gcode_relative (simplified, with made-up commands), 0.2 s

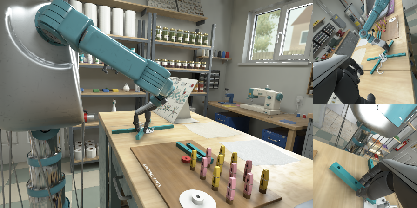R 382 -167 31, -3 -7 -100, -70 71 -3, 11, tips 15 36 126, 22 61 128, 3 61 129. L 382 172 276, 0 0 -100, -49 87 0, 36, tips 15 -12 112, 15 -82 113, 6 -44 74. Base. Camera -95 -855 316, 62 76 -19, 78 -62 5

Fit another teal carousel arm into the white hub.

T1 G91 G1 X-0.4 Y-0.4 Z-2.4 A2.2 B0.5 C0.0 S0.0
